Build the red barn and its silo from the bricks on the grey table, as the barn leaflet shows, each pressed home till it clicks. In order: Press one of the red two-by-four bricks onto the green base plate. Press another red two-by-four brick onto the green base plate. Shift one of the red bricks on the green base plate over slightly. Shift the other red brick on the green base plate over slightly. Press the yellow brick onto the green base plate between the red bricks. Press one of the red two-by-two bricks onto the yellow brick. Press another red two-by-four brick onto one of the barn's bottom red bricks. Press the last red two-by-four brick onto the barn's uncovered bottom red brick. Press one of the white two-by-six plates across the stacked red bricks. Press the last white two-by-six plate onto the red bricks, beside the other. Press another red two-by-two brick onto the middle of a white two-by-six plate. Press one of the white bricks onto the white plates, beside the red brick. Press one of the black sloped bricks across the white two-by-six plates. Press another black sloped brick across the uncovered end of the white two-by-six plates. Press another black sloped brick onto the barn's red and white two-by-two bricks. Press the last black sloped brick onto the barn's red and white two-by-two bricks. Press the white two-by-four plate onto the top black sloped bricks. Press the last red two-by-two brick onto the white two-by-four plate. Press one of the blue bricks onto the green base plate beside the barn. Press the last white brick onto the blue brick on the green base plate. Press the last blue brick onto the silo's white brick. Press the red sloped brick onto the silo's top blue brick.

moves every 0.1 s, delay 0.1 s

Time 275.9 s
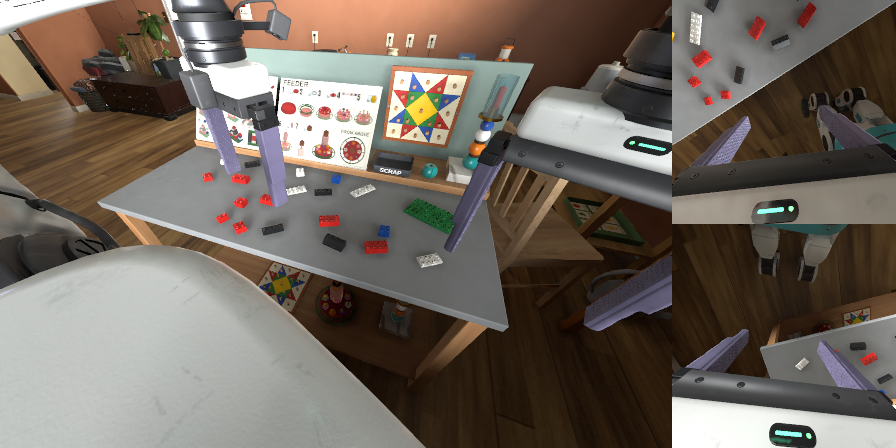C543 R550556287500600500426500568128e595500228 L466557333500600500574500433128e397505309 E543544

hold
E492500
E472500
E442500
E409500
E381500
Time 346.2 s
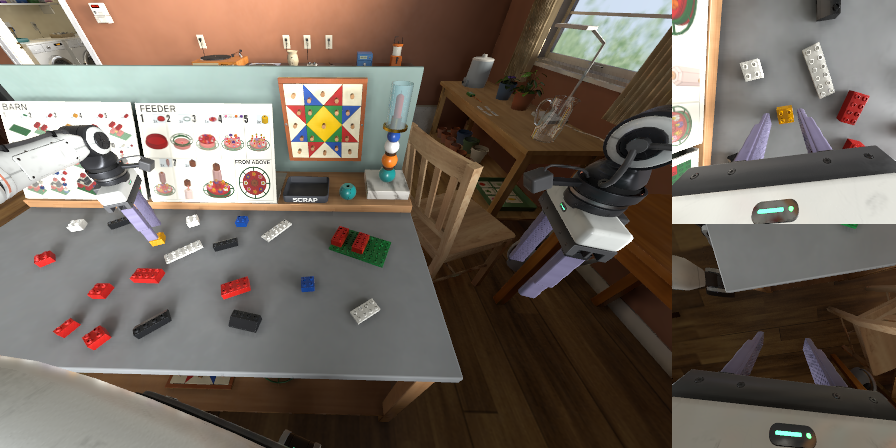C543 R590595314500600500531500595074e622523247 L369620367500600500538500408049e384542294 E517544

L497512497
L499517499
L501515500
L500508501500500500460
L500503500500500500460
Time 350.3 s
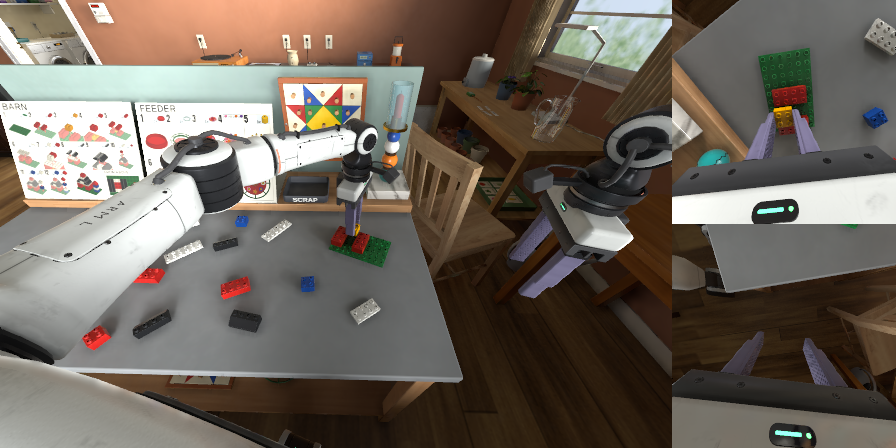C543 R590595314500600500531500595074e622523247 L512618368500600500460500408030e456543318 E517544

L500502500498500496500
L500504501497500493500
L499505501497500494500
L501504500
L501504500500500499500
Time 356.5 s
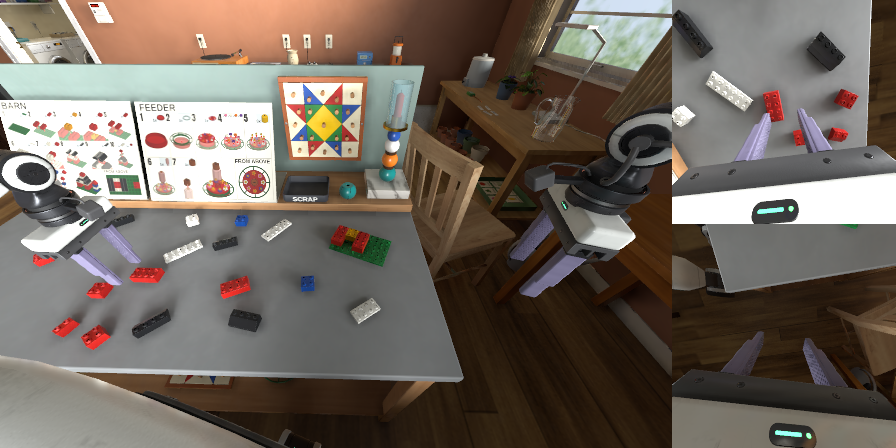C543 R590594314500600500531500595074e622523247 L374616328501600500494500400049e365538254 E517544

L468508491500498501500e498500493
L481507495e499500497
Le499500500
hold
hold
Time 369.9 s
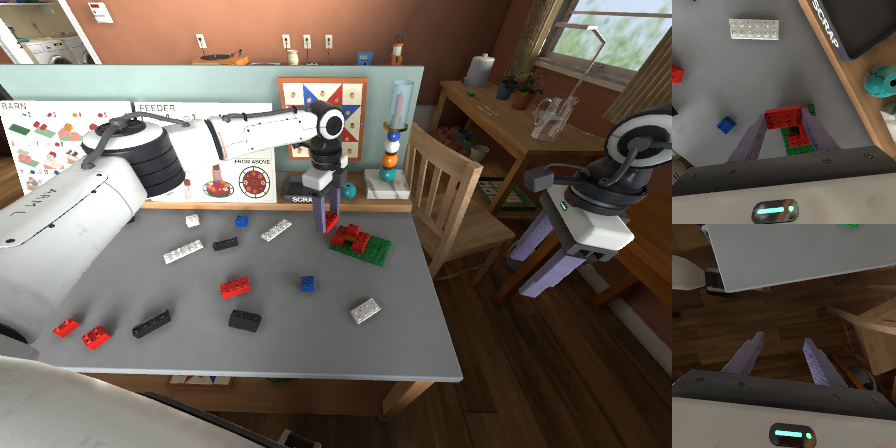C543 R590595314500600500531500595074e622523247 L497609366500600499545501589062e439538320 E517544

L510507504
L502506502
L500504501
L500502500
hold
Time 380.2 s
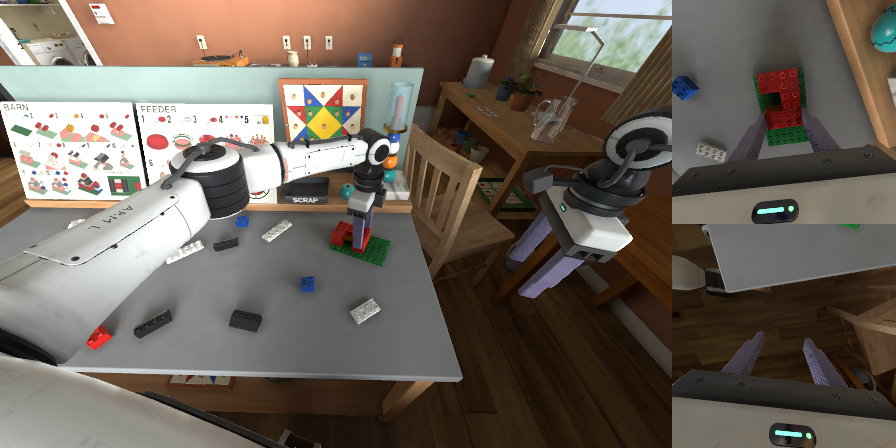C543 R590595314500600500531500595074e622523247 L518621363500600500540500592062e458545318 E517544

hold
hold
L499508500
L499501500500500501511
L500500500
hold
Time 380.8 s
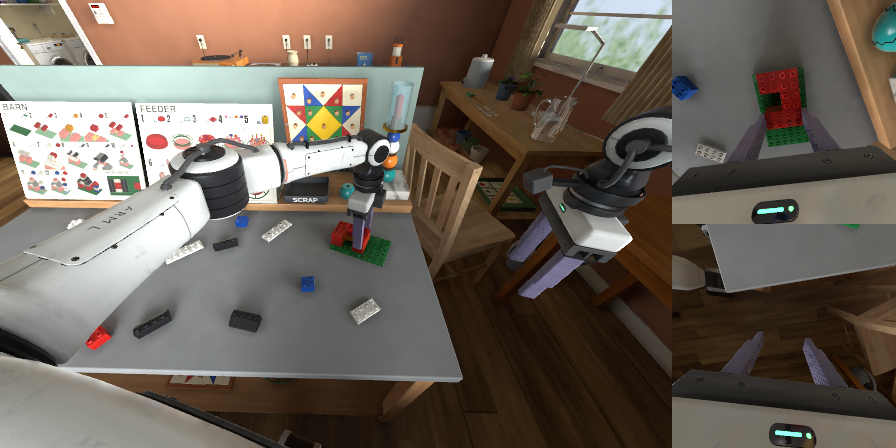C543 R590595314500600500531500595074e622523247 L518621362500600500540500592062e458545318 E517544

hold
hold
hold
L499497500
L498484500e497488502
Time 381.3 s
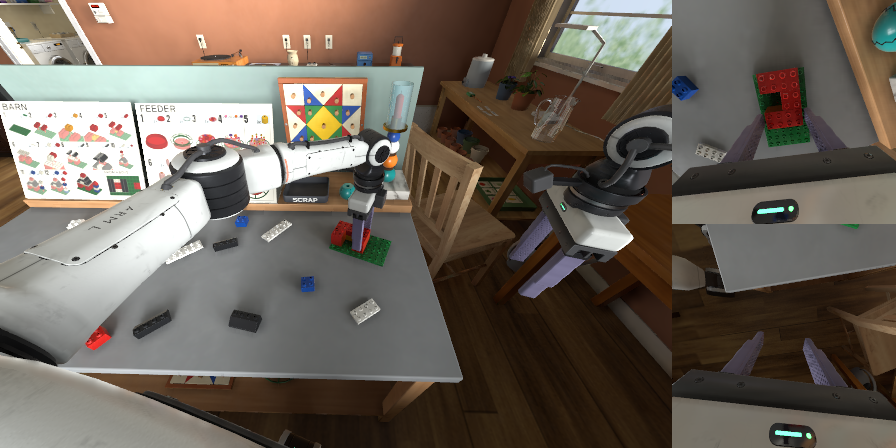C543 R590595314500600500531500595074e622523247 L518621362500600500540500592073e458545318 E517544

L492472502500501499500
L470476508500504500500
L448488513500506500540
L440497515499507500500
L442500514499507500500e455498499
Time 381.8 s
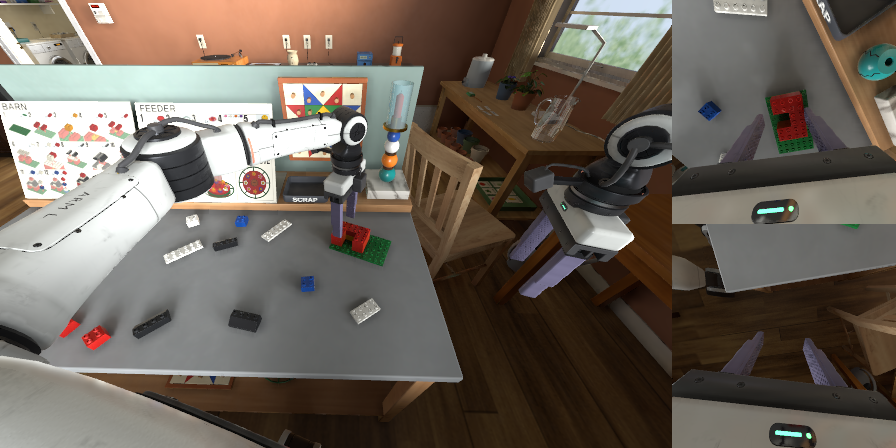C544 R590595314500600500531500595074e622523247 L502611366500600501546499589073e446539320 E517544

L444503513500507500500e460497498
L444505514500507500500
L444507514500507500500
L446508513500507501500
L452510512500506501500
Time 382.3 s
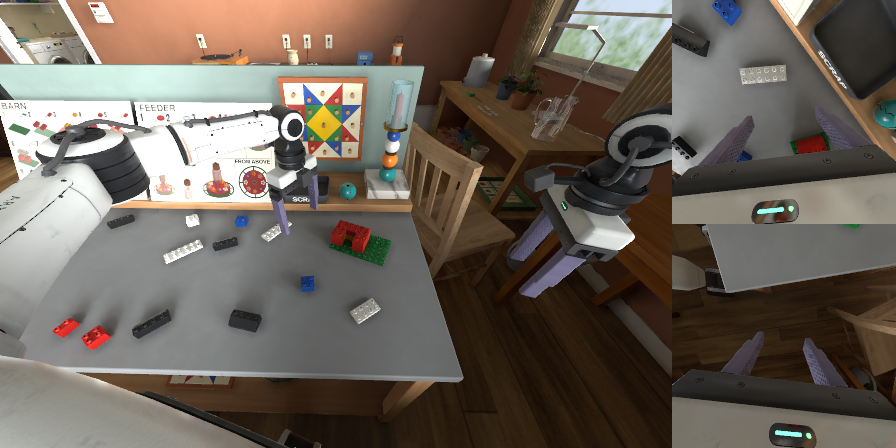C544 R590595314500600500531500595074e622523247 L472613373501600500557499582113e423540318 E517544

L459512510500505500500
L471512507500503500500
L483511504500502501500
L493507502
L498503501
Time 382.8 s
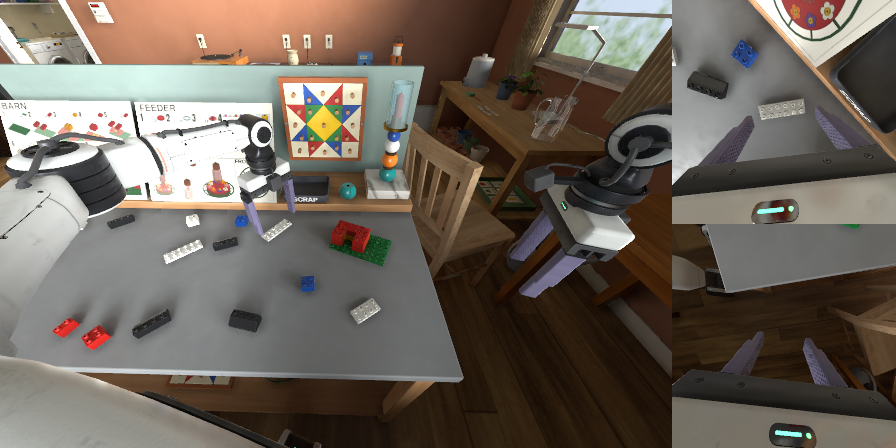C543 R590595314500600500531500595074e622523247 L455619377500600500563500578113e414543315 E517544

hold
hold
L499507499500499500500e500499500
L498513498
L498517499500499500500
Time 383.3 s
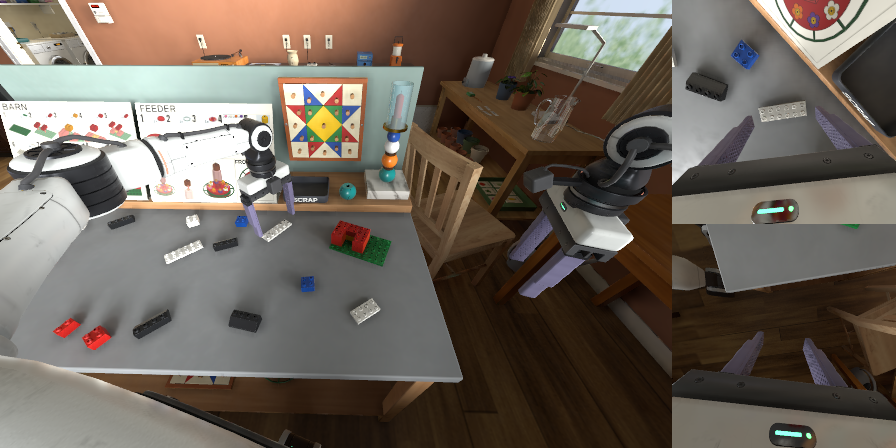C543 R590595314500600500531500595074e622524247 L455622377500600500562500578113e414544315 E517544

L499517500
L500512500
L500507500
L500503500
L500502500500500500460
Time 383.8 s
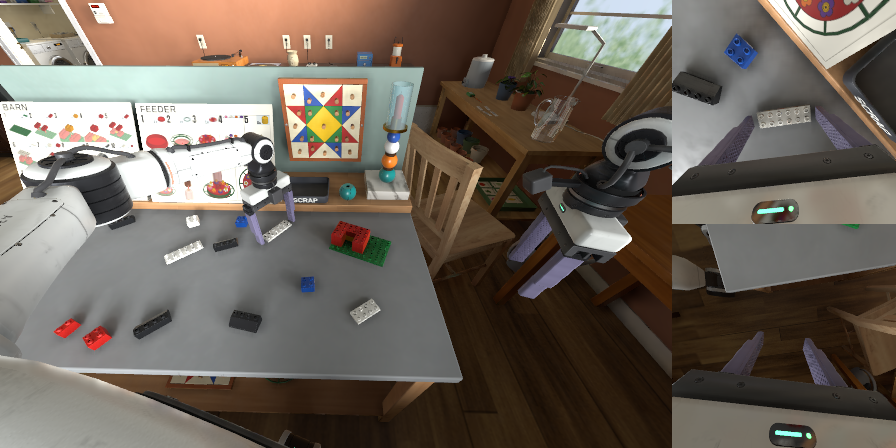C543 R590596314500600500531500595074e622523247 L454629377500600500562500578113e415547315 E517544

L500501500500500500460
L500500500500500500460
hold
L500500500500500500460
L500500500500500500490
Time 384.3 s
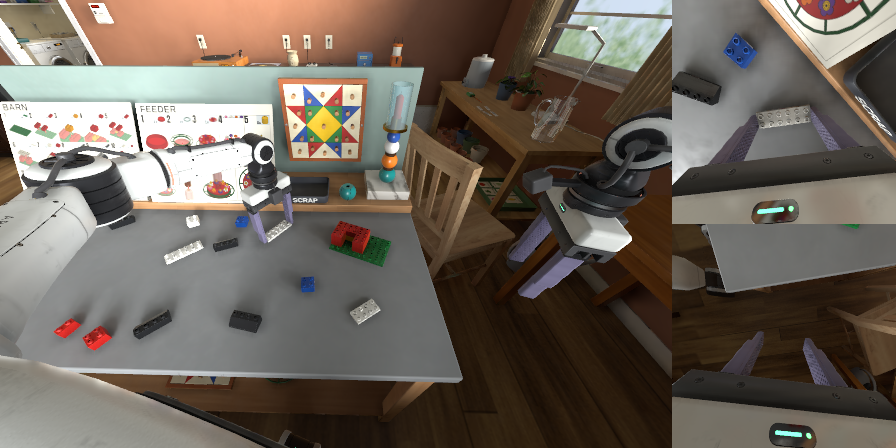C543 R590596314500600500531500595074e622523247 L454629377500600500562500578095e415547315 E517544

L500497500500500500490
L501482500500500500490
L506467500500504500500
L524467497500516500500
L543475493499528500500e522488508
L552483492499533500500e531489510
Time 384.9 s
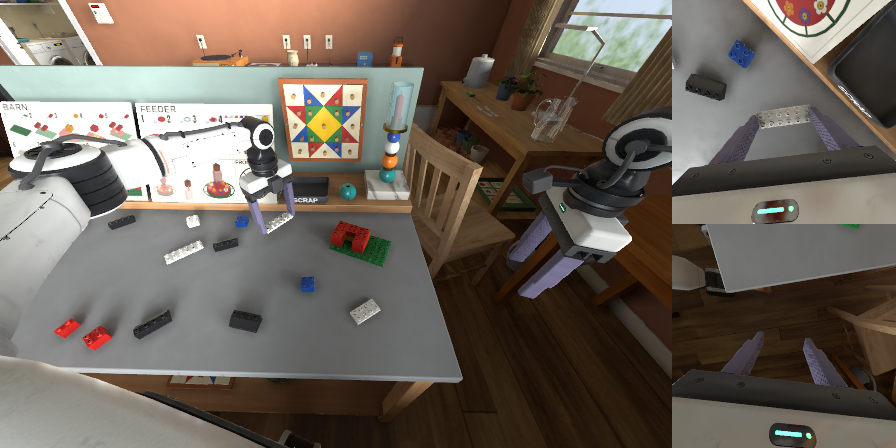C543 R590595314500600500531500595074e623523247 L459618377500600501570499572095e416543315 E517544

L553487493500534500500
L553491493500534500500
L553493492500534500500
L552495492500534499500
L551497493501533499500
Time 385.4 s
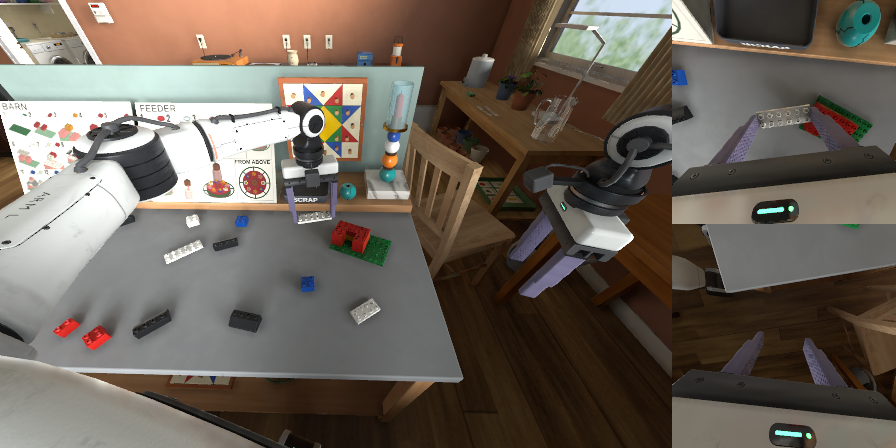C543 R590595314500600500531500595074e622523247 L487611372500600499599500516095e435539320 E517544

L546500494501530500500
L540503494501526500500
L529507496500519500500
L518509498500511500500
L508508500500505499500
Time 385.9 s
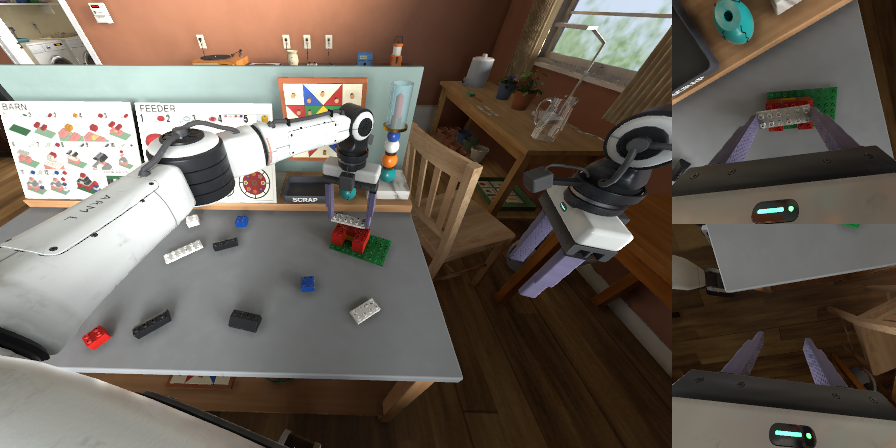C543 R590595314500600500531500595074e622523247 L510612369500600500594500465095e455541319 E517544

L502506500
L500504500
L500502500
L500501500
hold
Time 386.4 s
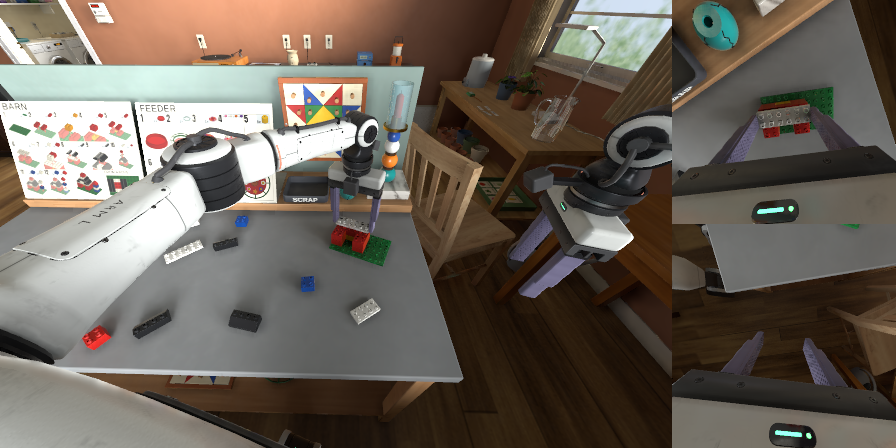C543 R590595314500600500531500595074e622523247 L512614369500600500592500460095e457542318 E517544

hold
hold
L500501500500501501500
L500503500e502497499
L500503500
L500502500
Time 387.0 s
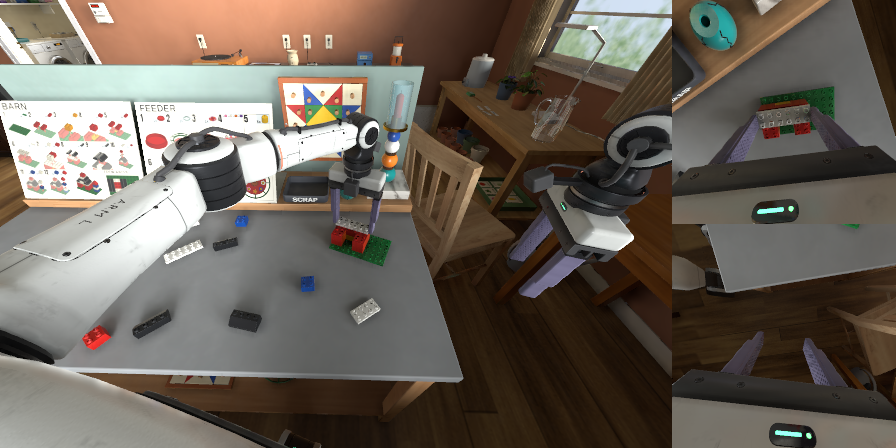C543 R590595314500600500531500595074e622523247 L512615369500600500592500460095e458542318 E517544

L500503500
L500505500
L500507500
L500510500
L500515500
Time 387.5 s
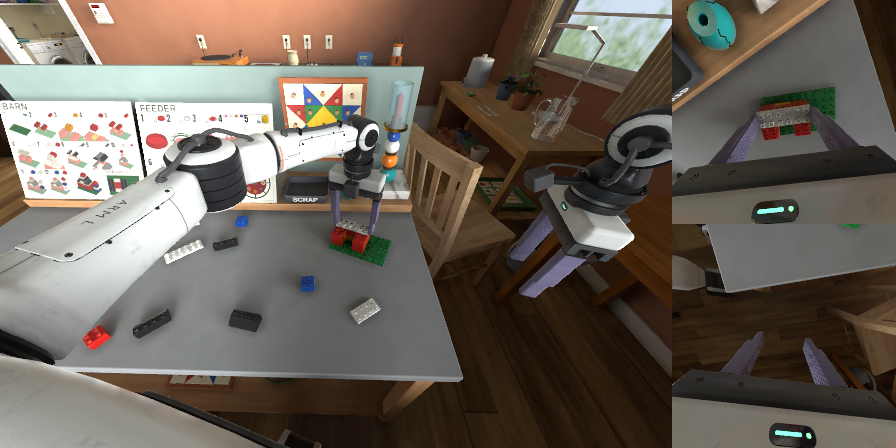C543 R590595314500600500531500595074e622523247 L513616369500600500592500460095e458542319 E517544

L499519500500500500500
L499520500
hold
hold
hold
L499508500
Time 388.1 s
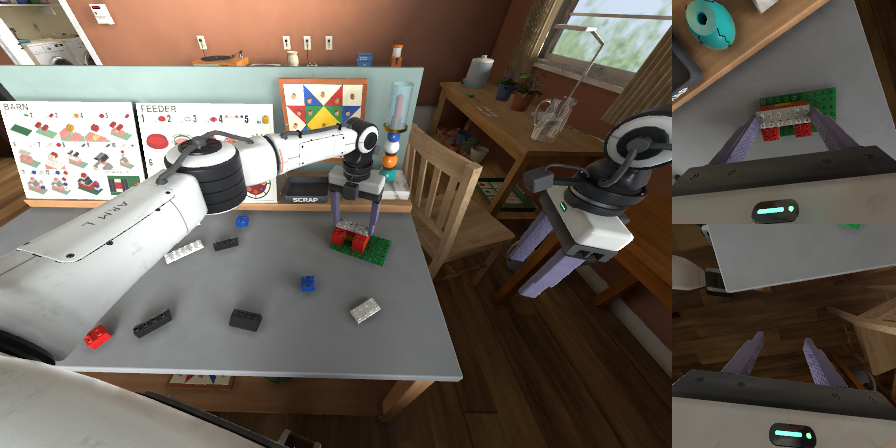C543 R590595314500600500531500595074e622523247 L513617370500600501592500460095e458543319 E517544

L500501500499500500511
L500500500
hold
L500499499
L500497500
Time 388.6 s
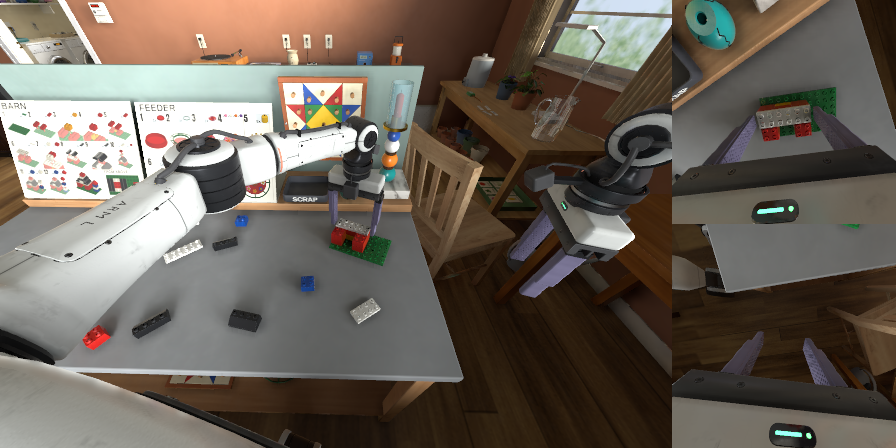C543 R590595314500600500531500595074e622523247 L512617369500600500592500460106e457543318 E517544

L497488500
L490479499500498500500
L466482497500491500500
Re500499500 L441491495500484500503e434492504
L429498493499482500500e429494499
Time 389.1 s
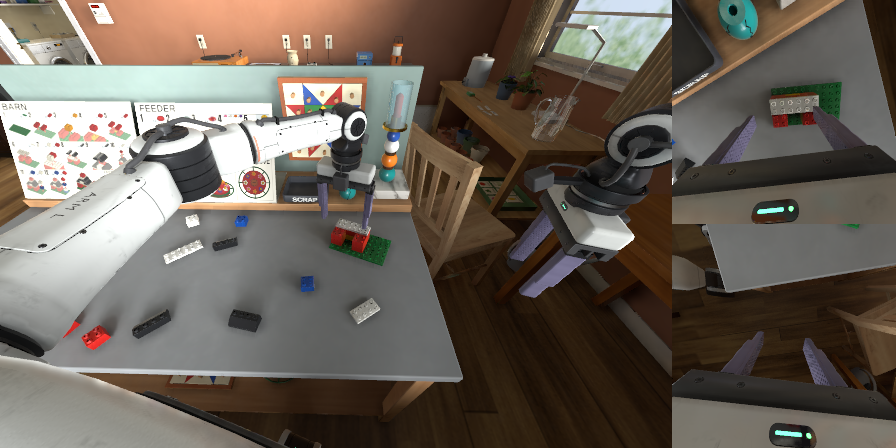C543 R590595314500600500531500595074e622523247 L502610368500600501595500468106e448540320 E517544

L432499492499482500500e435497492
L435500493499483500500e440498487
L435502494499483500500
L435503494499483500500
L436503493499483501500
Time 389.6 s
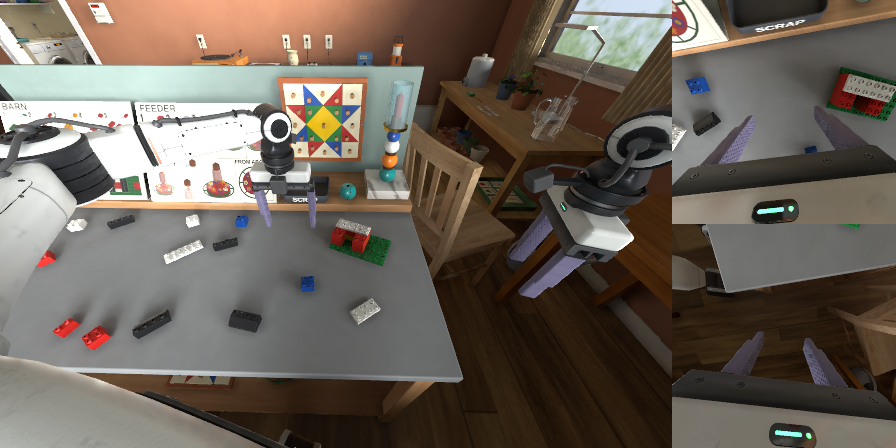C543 R590595314500600500531500595074e622523247 L466610364501600501600499501109e413538315 E517544

L437504493499483501500
L437504494500484500500
L436505494500484500500e464498473
L436506494499483501500
L437506494499483501500
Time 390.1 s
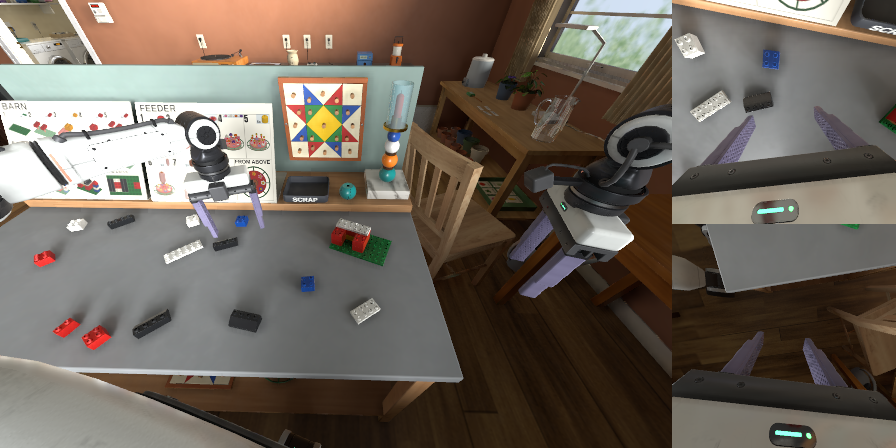C543 R590595314500600500531500595074e622523247 L431612361500600500595499532109e390539300 E517544

L437507494500484500500
L440509494500485500500
L445510495500486501500
L457510496500489501500
L471511497500492500500
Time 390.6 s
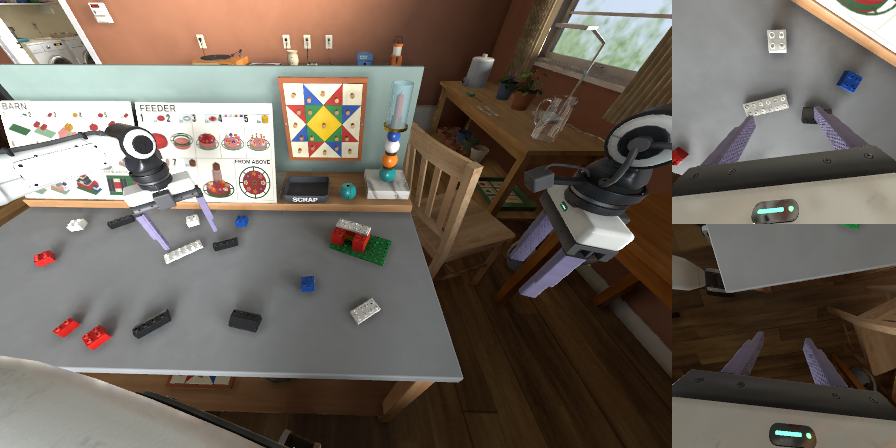C543 R590595314500600500531500595074e622523247 L399617357500600500582500557109e378540287 E517544

L485508499500496500500
L494504500
L500501500500500501500
L500500500
L500500500500500500505
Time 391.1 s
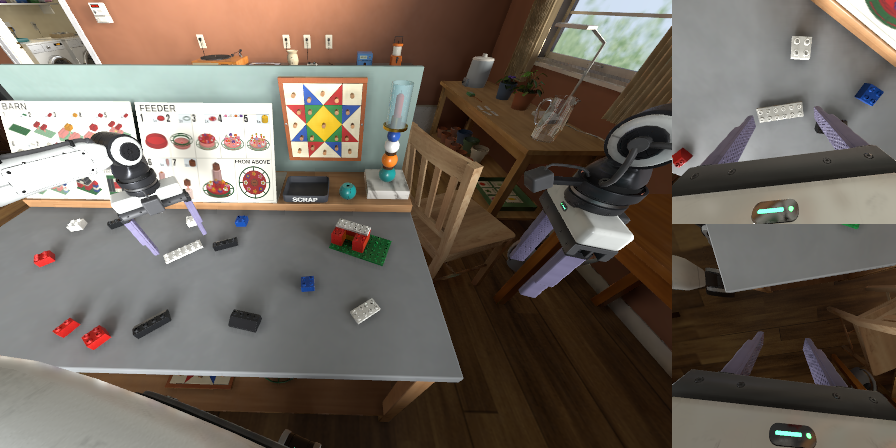C543 R590595314500600500531500595074e622523247 L394620357500600500579500562109e377540285 E517544

L499501498500499500500
L496504495
L496512495500499500500
L498520497
L499520499
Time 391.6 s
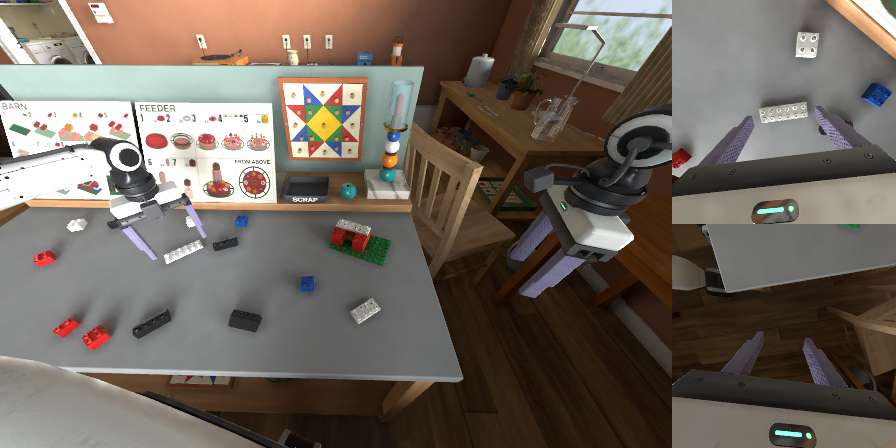C543 R590595314500600500531500595074e622523247 L392623355500600500578500563114e376541284 E517544

L500512500
L500505500
L500502501500500500460
L500501501500500500460
L500501500500500500460
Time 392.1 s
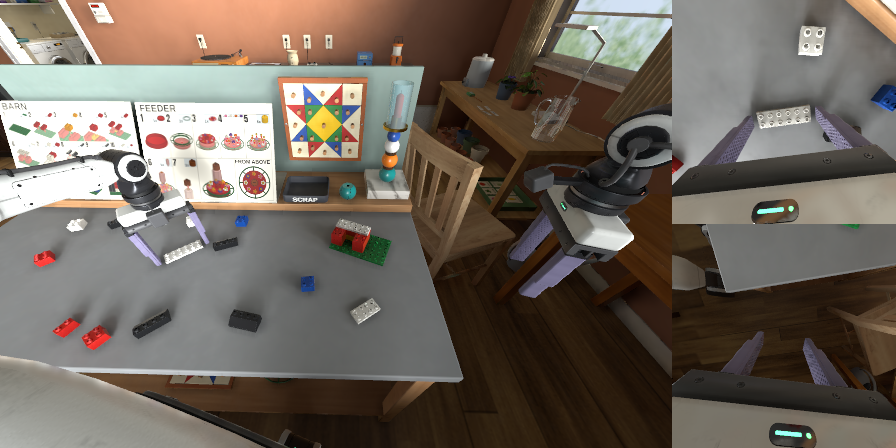C543 R590595314500600500531500595074e622523247 L392628355500600500578500563114e377542284 E517544

hold
L500500500500500500460
L500500500500500500490
L500500500500500500490
L501488500500500500490
L503470500500501500500
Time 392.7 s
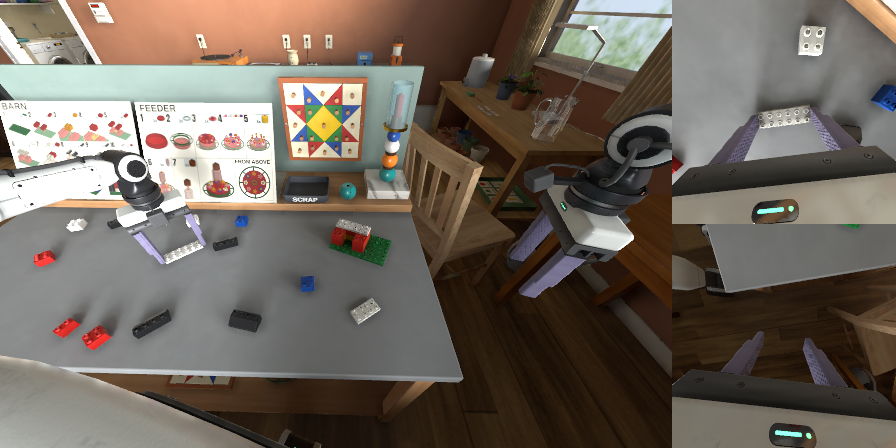C543 R590595314500600500531500595074e622523247 L392628355500600500578500563095e377542284 E517544

L522466501500506500500e500491502
L549476502500513500500e508493513
L566485504500518500500e515496522
L567489503499518500500
L565490503500517500500
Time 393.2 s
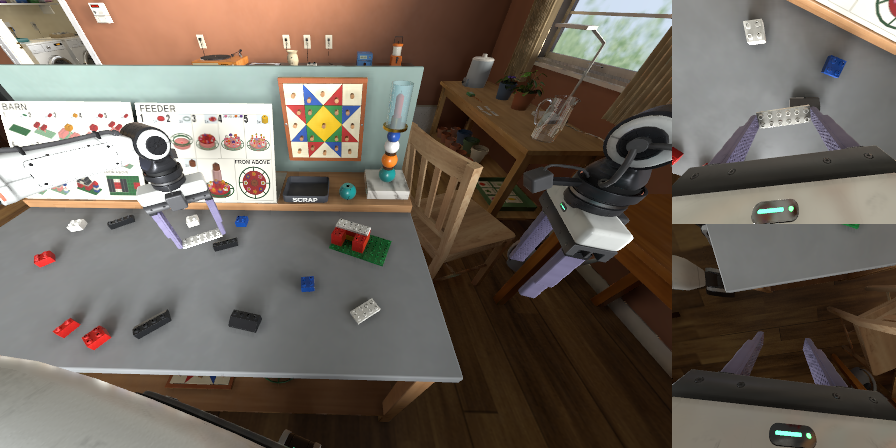C544 R590595314500600500531500595074e622523247 L414615356500600500589500546095e379539288 E517544

L565492503500517500500
L565494503500517499500
L564495503500517499500e533497529
L564495504500517499500e537496528
L564494504500517500500e541497527
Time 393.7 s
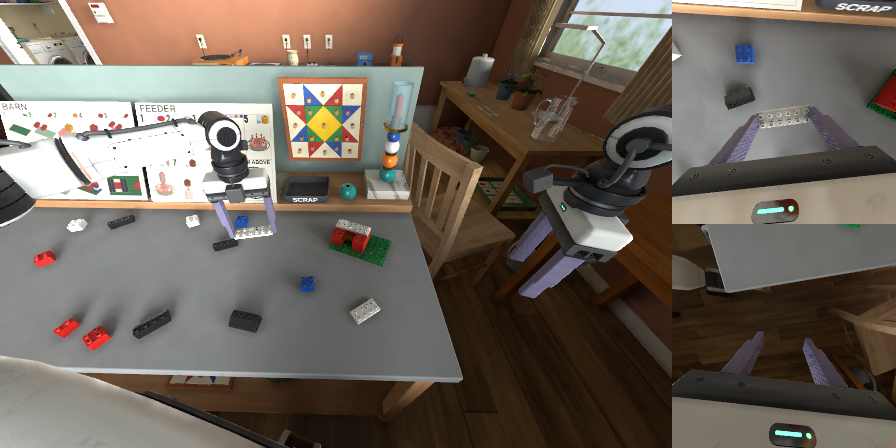C543 R590595314500600500531500595074e622523247 L449611358500600500599500515095e394539304 E517544

L564496503500517500500e545498525
L565497503500518499500
L565498503500518499500
L564499504501517500500
L561500504501516500500
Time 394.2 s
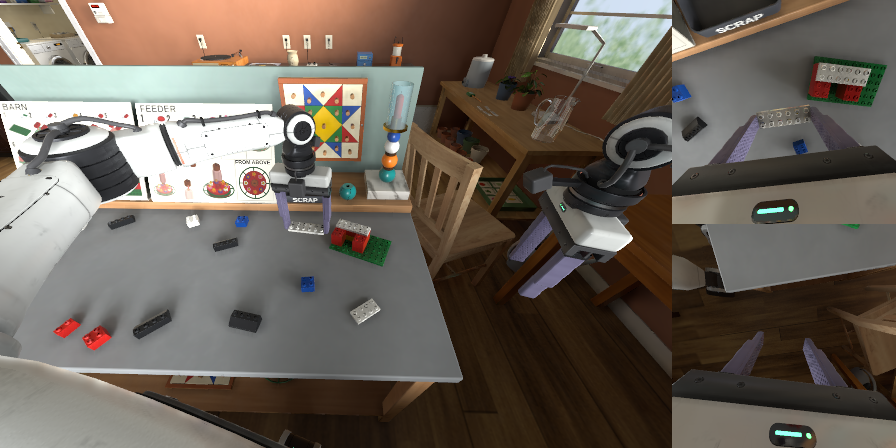C543 R590595314500600500531500595074e622523247 L484609360500600499598500482095e420538317 E517544

L557502503501515499500e551499506
L545504502501512499500
L530506502501508499500
L516508501500504499500
L506507501
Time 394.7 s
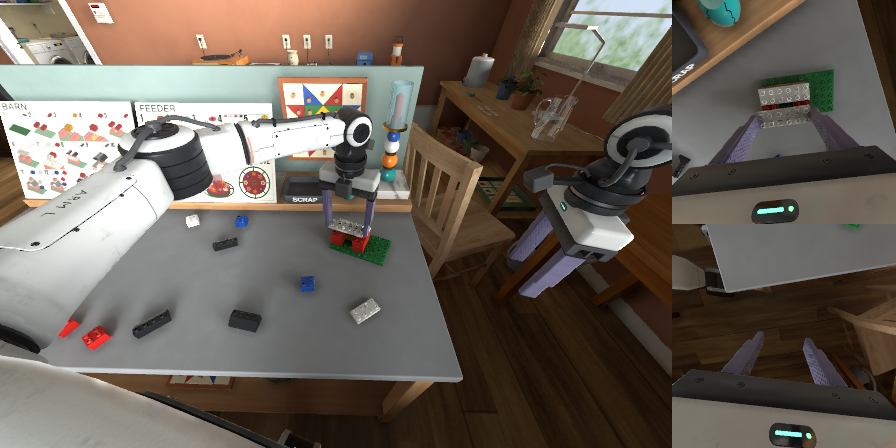C543 R590595314500600500531500595074e622523247 L508611362500600500592500461095e445539320 E517544

L501505501
hold
L500501500
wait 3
L499501499
L499503499
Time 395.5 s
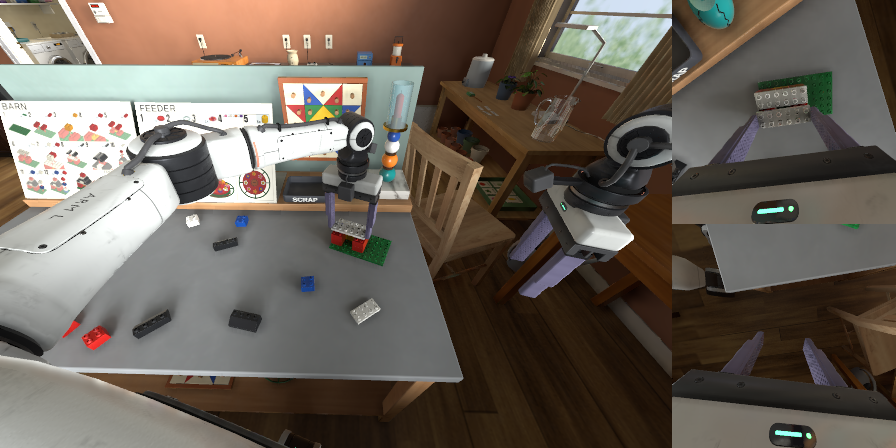C543 R590595314500600500531500595074e622523247 L509613362500600500592500460095e447540320 E517544

L499506500
L500508500
L501506500
L501503501
L500502501
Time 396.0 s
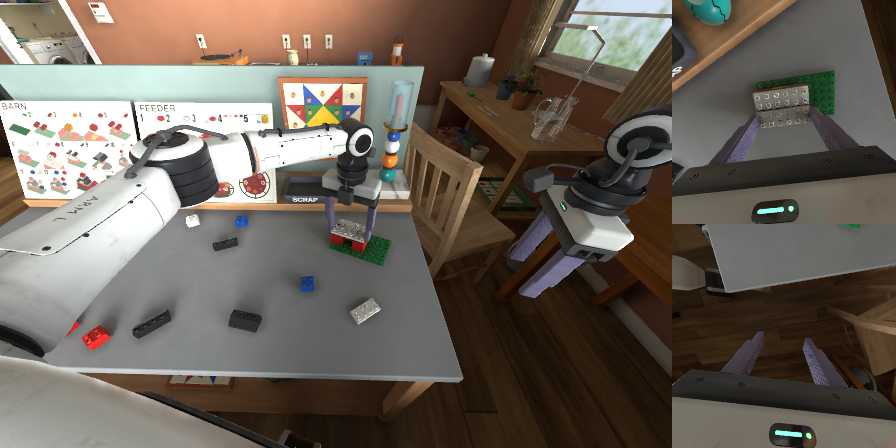C544 R590595314500600500531500595074e622523247 L509616362500600500592500460095e447542320 E517544

L500504501
L500506500
L500510500
L500515500500501500500
L500519500
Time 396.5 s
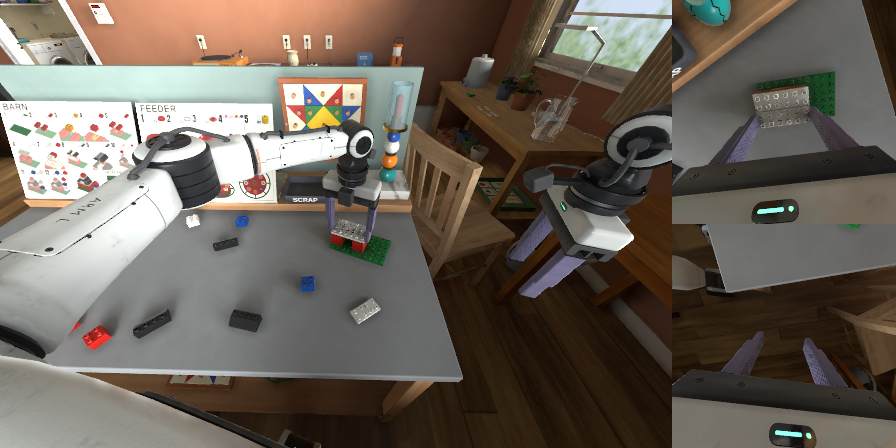C543 R590595314500600500531500595074e622523247 L509616362500600500592500460095e448542320 E517544

L500517500
hold
hold
L500508500
L500501500499500500511
L500500500
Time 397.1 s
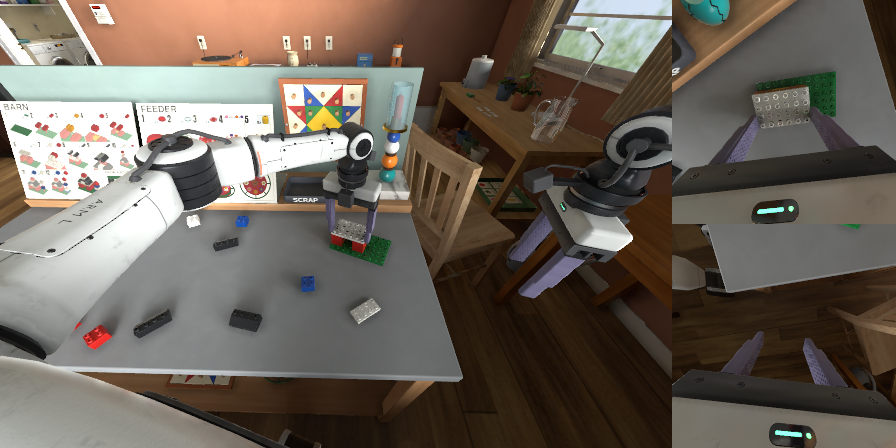C543 R590595314500600500531500595074e622523247 L509617362500600501592500460095e448543320 E517544

hold
hold
hold
L500499500
R503500498500501500476 L500496500
